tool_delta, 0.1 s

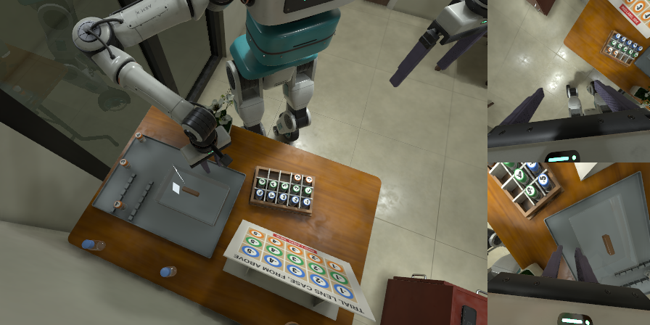R -95 753 289, 0 100 0, -83 0 -56, 32. L 424 472 423, 0 100 0, -93 0 -38, 128. Base. Camera 852, 1 93 37, 100 -1 0

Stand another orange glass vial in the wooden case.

R466540500500500500500 L500500500500500500500 B500500500
